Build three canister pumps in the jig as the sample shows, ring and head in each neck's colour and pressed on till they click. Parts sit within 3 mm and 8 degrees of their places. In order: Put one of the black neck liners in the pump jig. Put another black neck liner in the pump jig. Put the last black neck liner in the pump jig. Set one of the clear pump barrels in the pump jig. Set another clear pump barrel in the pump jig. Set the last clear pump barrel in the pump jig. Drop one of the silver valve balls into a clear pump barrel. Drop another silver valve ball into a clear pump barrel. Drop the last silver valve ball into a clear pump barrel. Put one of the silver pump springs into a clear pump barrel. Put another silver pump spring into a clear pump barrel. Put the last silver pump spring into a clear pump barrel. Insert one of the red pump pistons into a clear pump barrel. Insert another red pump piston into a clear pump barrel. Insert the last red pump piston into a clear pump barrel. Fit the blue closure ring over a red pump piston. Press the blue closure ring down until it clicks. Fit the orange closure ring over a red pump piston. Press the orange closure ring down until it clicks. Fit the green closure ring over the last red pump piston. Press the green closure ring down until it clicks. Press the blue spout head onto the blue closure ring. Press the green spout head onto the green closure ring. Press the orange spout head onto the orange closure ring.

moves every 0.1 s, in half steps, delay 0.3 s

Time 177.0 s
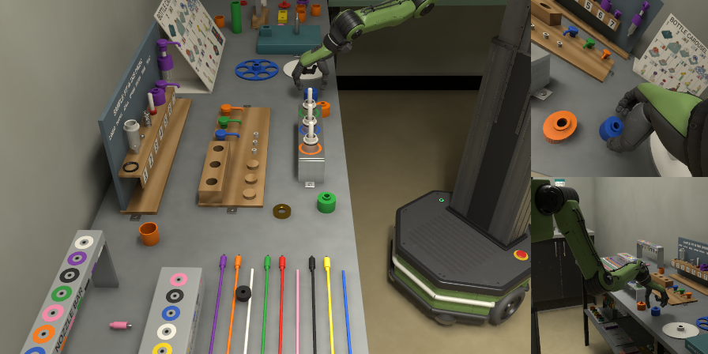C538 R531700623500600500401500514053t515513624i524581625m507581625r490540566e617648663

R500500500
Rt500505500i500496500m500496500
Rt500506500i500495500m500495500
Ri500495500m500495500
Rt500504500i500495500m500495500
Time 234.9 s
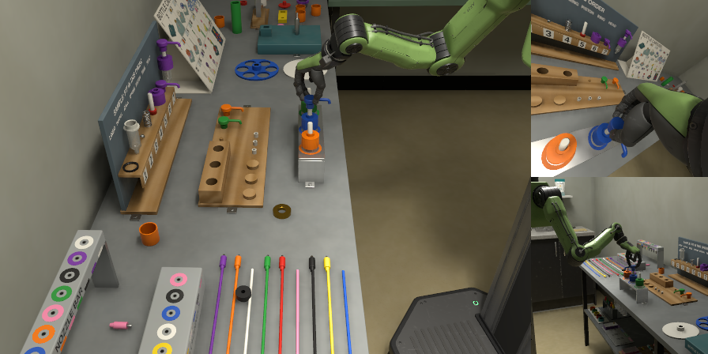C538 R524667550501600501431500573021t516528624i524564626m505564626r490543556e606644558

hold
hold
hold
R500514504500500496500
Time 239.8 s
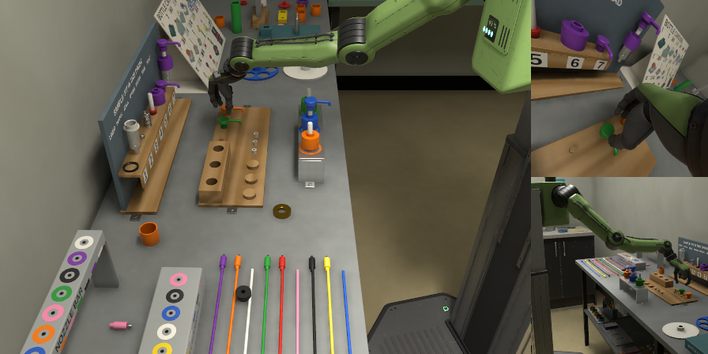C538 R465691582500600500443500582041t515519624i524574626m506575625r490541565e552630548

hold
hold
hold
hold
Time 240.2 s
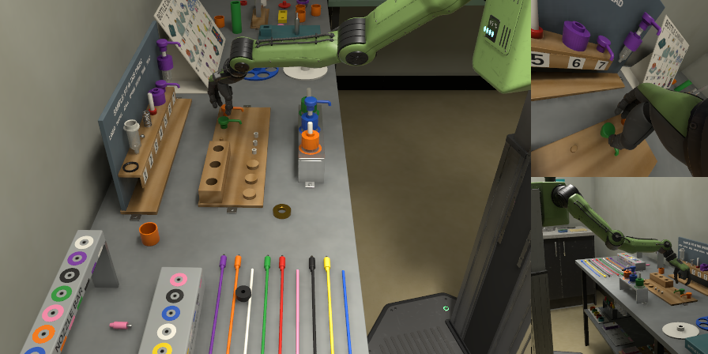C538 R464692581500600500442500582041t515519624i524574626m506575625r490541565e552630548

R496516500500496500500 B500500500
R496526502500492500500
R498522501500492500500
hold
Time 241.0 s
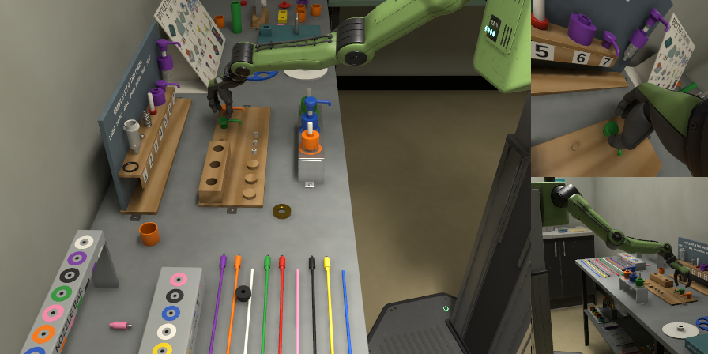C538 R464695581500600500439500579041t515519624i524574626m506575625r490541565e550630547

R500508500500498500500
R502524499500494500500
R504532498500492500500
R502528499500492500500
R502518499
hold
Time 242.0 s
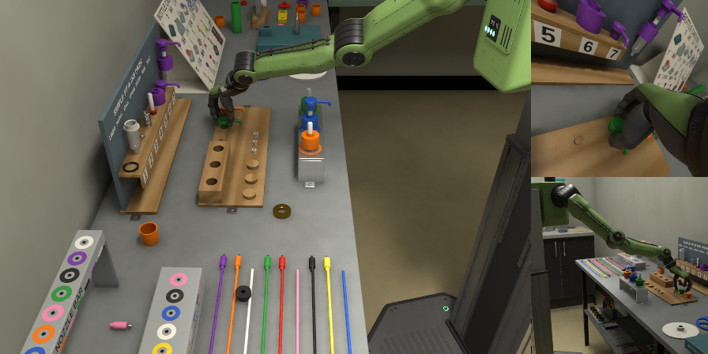C538 R465702581500600500435500576041t515519624i524574626m506575625r490541565e549629545

Rt500505500i500493500m500495500
Rt500504500i500493500m500495500
Rt500504500i500493500m500495500
Rt500504500i500498499m500495500
Rt500501500i500496499m500499500
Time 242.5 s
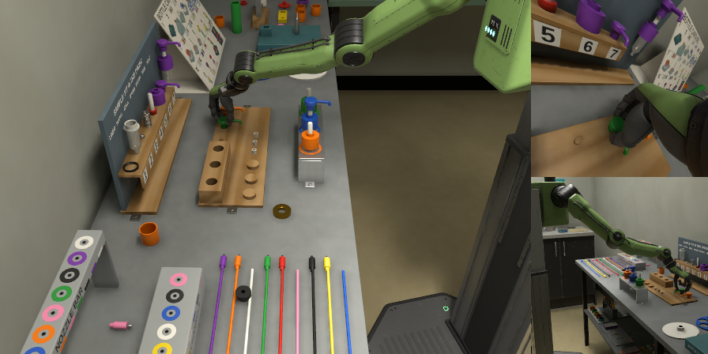C538 R465702581500600500435500576032t515523624i524569626m506570625r490541565e549629545

Rt501506498i499494498m500497498
Rt501512497i499491498m500495498r500500497
Rt501511497i499493498
Rt501510498i499493498r500500497
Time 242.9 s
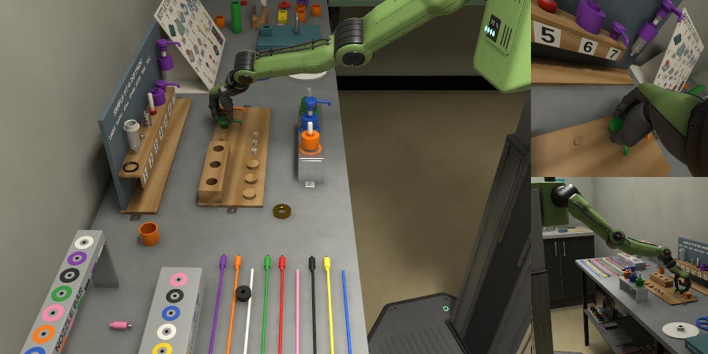C538 R464701581500600500435500576026t515525625i524565626m506566626r490541565e549629545

Rr500500497
Rt501509498
Rr500500497
hold
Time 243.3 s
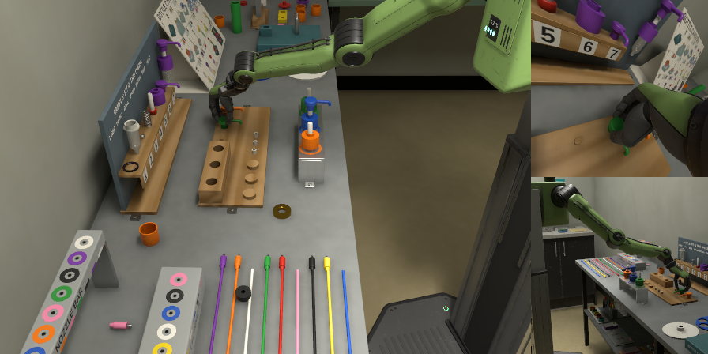C538 R464702581500600500435500576024t515526624i524564626m506566625r490541563e549629545

R500490500500502500500r500501497
R500472500500506500500
R504448489500512500500
R510428474500514500500m500496498r500501498
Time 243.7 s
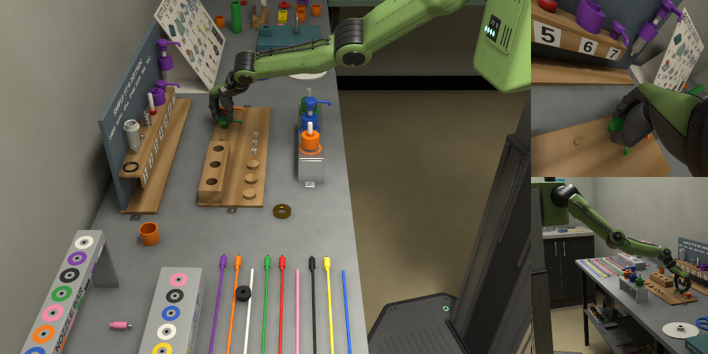C538 R464702581500600500435500576024t515526624i524564626m506566625r490541559e549629545

R517418455500514500500t502511498
R525418438t502512497i499492498
R531422427t502514497m500495498r500501500
R531426423
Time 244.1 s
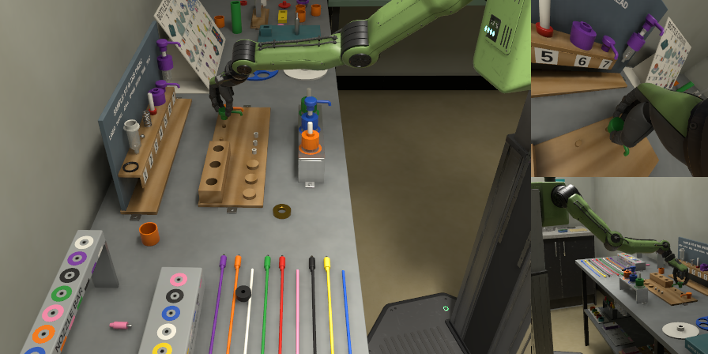C538 R466690578500600500441500581024t515526624i524564626m506565625r490542556e553631548

R530428421499494498500i498491497
R530428419499490498500
R527436427499488498500
R521446440500488500500
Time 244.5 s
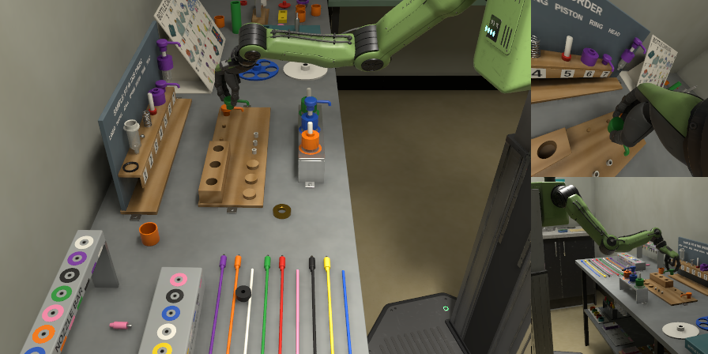C538 R472674564499600500443499582024t515526624i525564626m506565625r490543556e560635550

R513466459500490500500
R504486481
R499498494
R499500498
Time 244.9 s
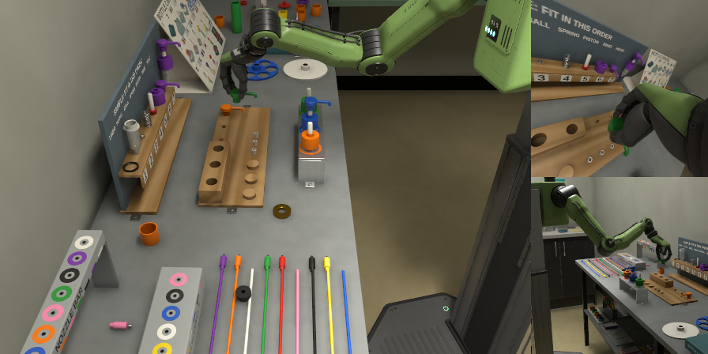C538 R477663552499600500437499578024t515526624i524564625m506565625r490543556e562637548

hold
B496500495
B483500481
B467501462
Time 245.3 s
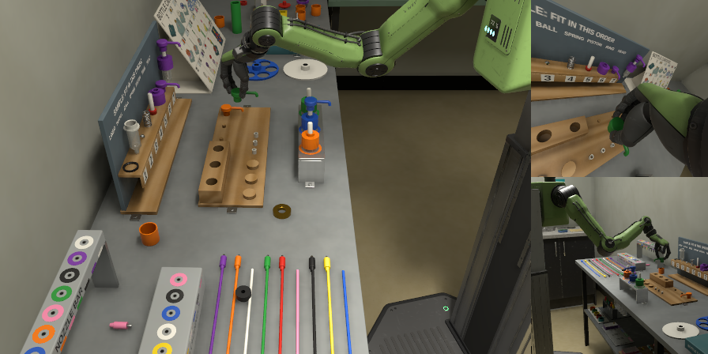C538 R478661549500600500435500576024t515526624i524564625m506565625r490543556e562638548

R511496504 B454502447
R514494507 B449503441
B453502447
B464501460
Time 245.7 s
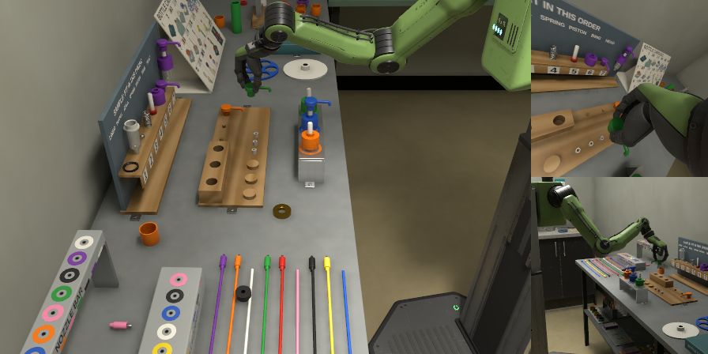C538 R491661561500600500441500581024t515526624i524564625m506565625r490543556e572638552

R490502493 B482501480
R489504496
R488504499499500498500
hold
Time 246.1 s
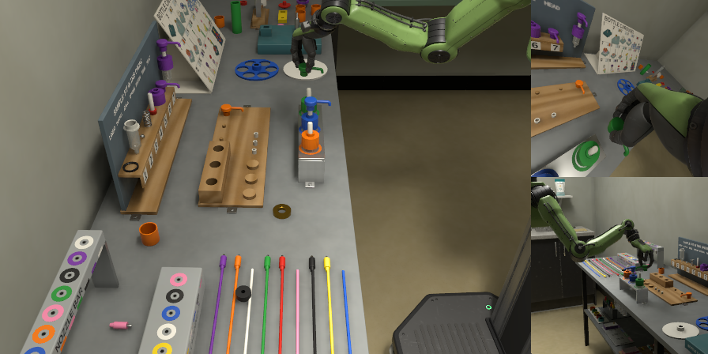C538 R524660582499600500453499588024t515526624i524564625m506565625r490543556e604638562

hold
hold
R504498498
hold
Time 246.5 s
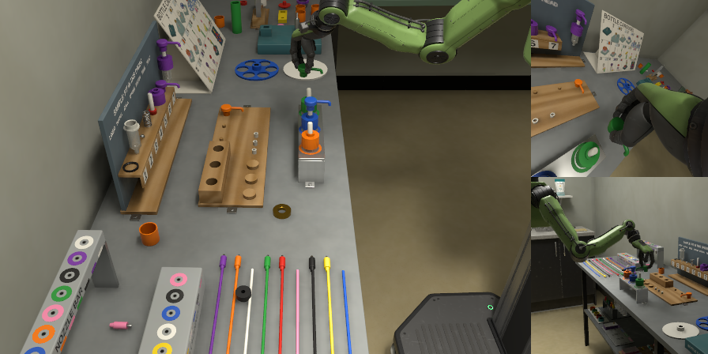C538 R522661582500600500453500588024t515526624i524564625m506565625r490543556e605638563

hold
hold
hold
R508500479500494500500 B500500500
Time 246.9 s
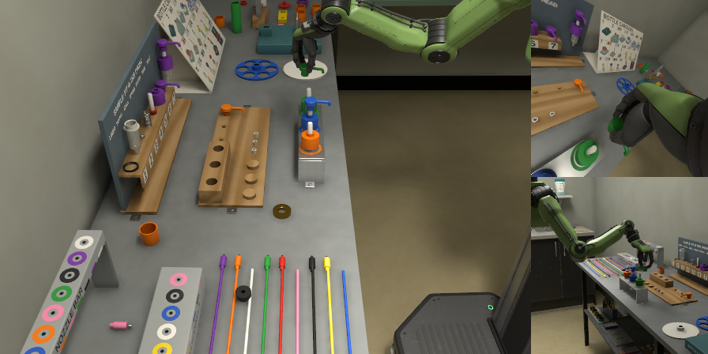C538 R523661582500600500453500588024t515526624i524564625m506565625r490543556e605638563

R513502461500488500500
R516502453500484500500
R514500459500484500500
R510500474500490500500
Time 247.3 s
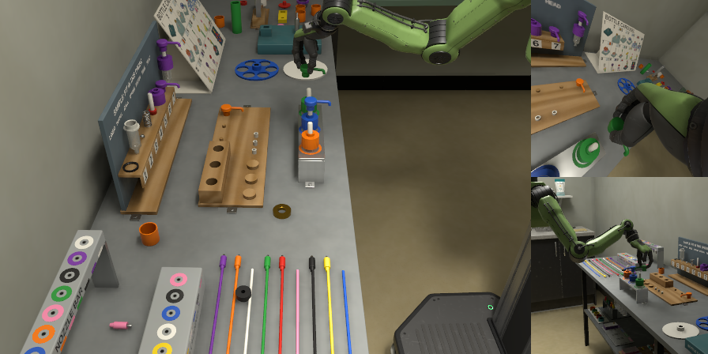C538 R524661579500600500450500587024t515526624i524564625m506565625r490543556e606638562

hold
R499502498t502515496i499492498
hold
R499502498t502518495i498490498m500494498
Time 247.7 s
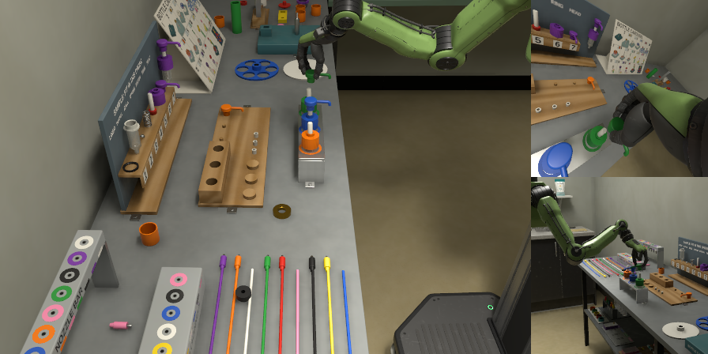C538 R527661572500600500443500582024t515526624i524564625m506565625r490543556e609641560

R496508495499496498500t503528490i497485495m499489496
R492516492497494499500t503524492i498486495m499490496
R492520492497494499500t503525492i498484495m499489496
R496518495
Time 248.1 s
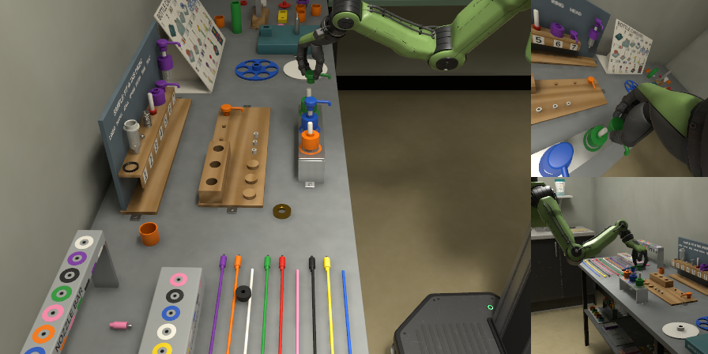C538 R526661572500600500443500582023t515527624i524564626m506566625r490543556e609641560

R499516498500498500500m500489496
R502516499500498500500
R503518501
R503520503t503527491m500489496
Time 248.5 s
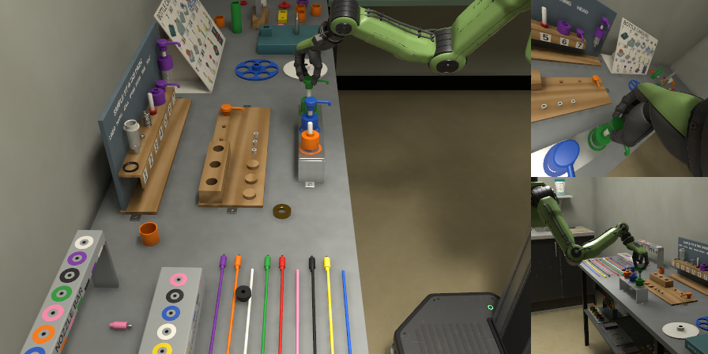C538 R525665571501600499440501580022t515527624i525564626m505565625r490543556e609642558

R503524503500498500500t504530489i496483494m500487495
R502530505t504534486i496481493m500485494
R503532507t504535486i496480493
R506536508t504534486i497480492m499484493
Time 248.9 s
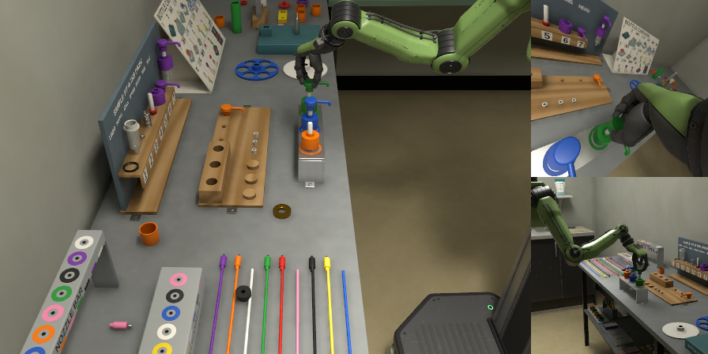C538 R525667571500600499439501579022t515527624i525563626m506565625r490543556e611643558

R505536506498500496500
hold
R503528507
hold
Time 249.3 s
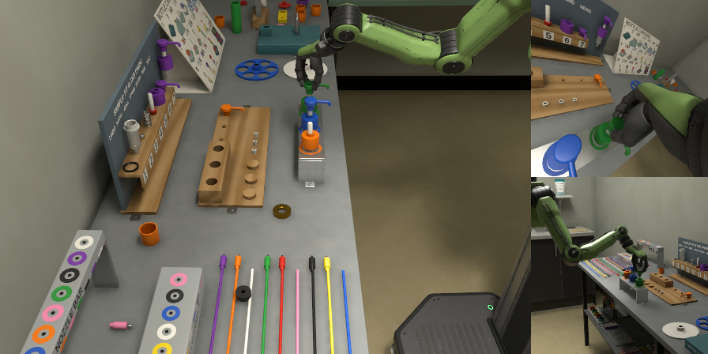C538 R525669571499600499438500579022t515527624i525563626m505564624r490543556e612643558

R503526507
R502516505
R501508502t503526491i497486495m501488496
R500506500t501509498i499495499m500496499
R501506502t500499500i500501500m500501500
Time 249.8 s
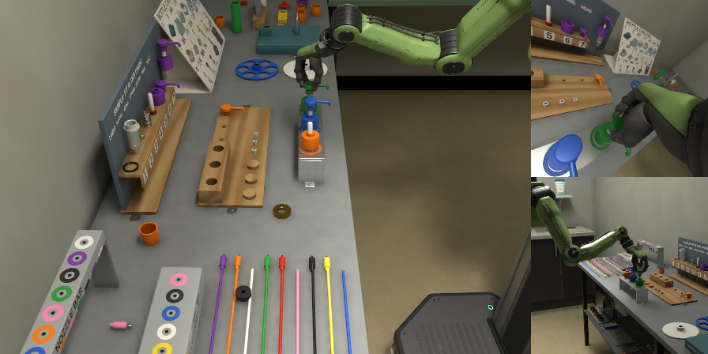C538 R525669571499600499438500579021t515527624i525563625m505564624r490543556e612643558

R503504501t500498500i500502500m499502500
R503502501t500498500i500503500m500503500
R501488502500502500500t500497500i500504500m500504500
R501474502500504500500t501495500i499509499m501508500r500498504
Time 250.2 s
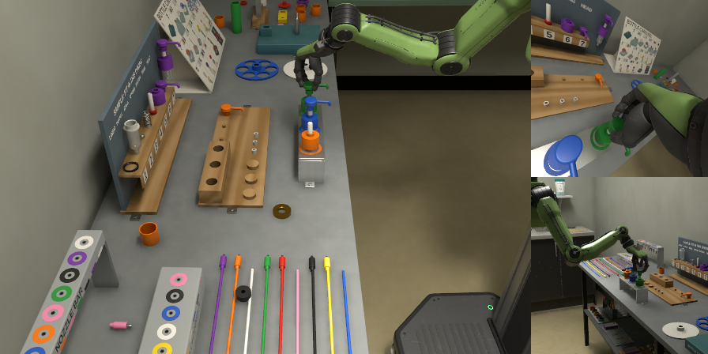C538 R525669571500600499438501579025t514525624i525564626m505565624r490543556e611643558

R500474500500504500500t501497500m501506500r500499505
Ri499504500m501503501r500499505
Rr500499505
Rr500499505
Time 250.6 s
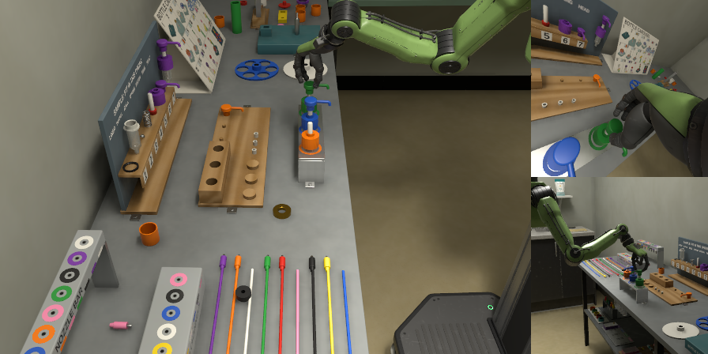C538 R525666571500600499440501580035t515521624i525571625m505572625r490542558e611643558

Rr500499504
hold
R500500500
hold
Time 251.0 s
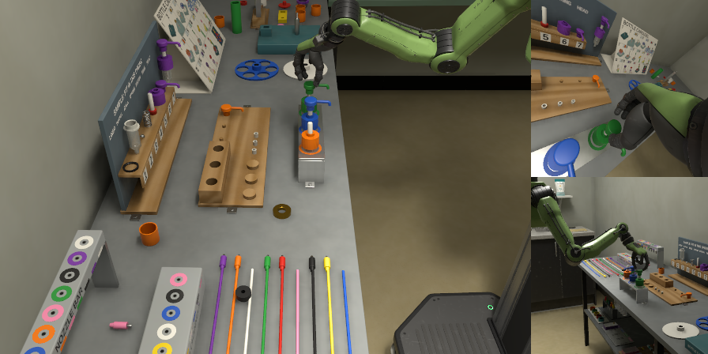C538 R525665571500600499440501580038t515520624i524573626m506573625r490541565e610642558

hold
R492482512500506500500t500499501i500502500m500501500
R481470526500510500500
R462486548500512500500t500499500
R449516567500508500500
R442540576
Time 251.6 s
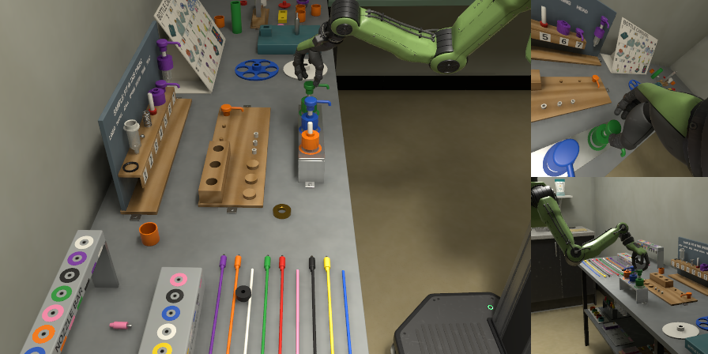C538 R525664572500600499441501581038t515520624i524573626m506573625r490541566e609642559

R444550575
R448560569501496502500
R452566565501492502500
R459576555501490502500
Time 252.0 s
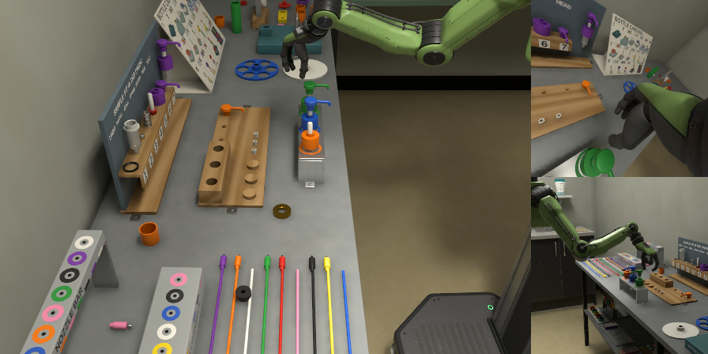C538 R515666584501600499446501584040t515519624i524575626m506574626r490541566e600637560

R466580546501488502500
R481574530501488502500
R491558515502488504500
R500534504
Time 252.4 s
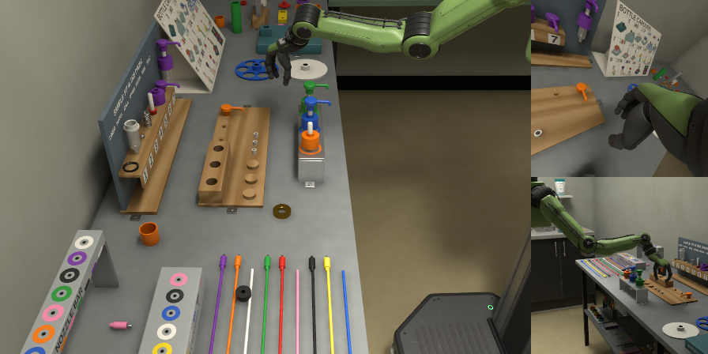C538 R505679597501600499443501582040t515519624i524575626m506574626r490541566e591632559

hold
R503500501500500500500
R500500500
hold
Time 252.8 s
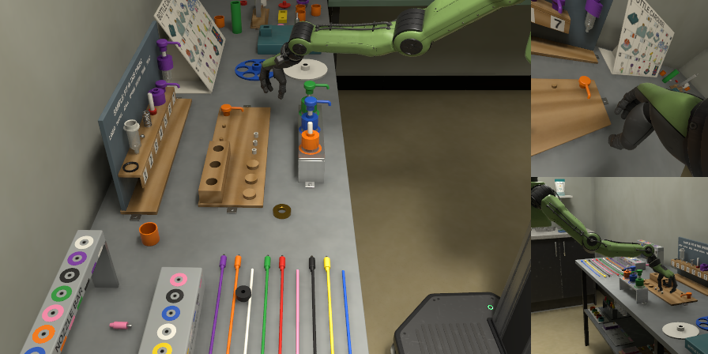C538 R502691601500600500437500578040t515519624i524575626m506574626r490541566e587629557

hold
B501500500
B509500500
B523500501
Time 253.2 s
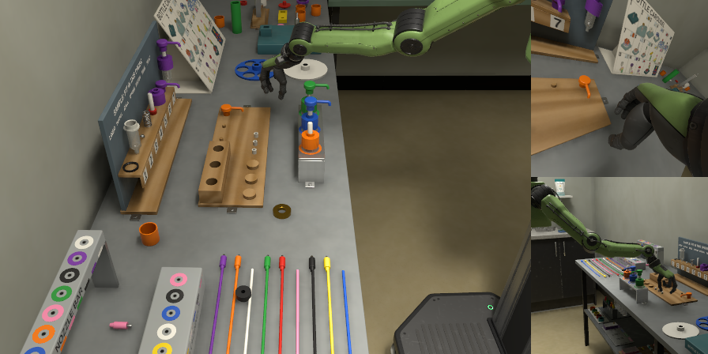C538 R502692601500600500437500578040t515519624i524575626m506574626r490541566e587629558

B539500501
B552500501
B558500501
B557500501
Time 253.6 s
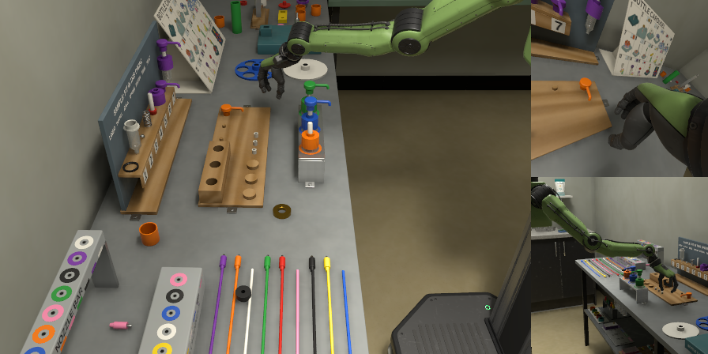C538 R501691601499600500437500578040t515519624i524575626m506574626r490541566e583629557

B549500501
B537500500
B521500500
hold
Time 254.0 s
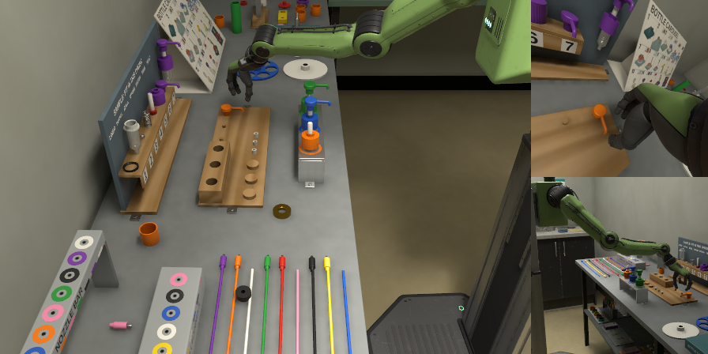C538 R478692600500600500437500577040t515519624i524575626m506574626r490541566e560629557

hold
hold
hold
hold
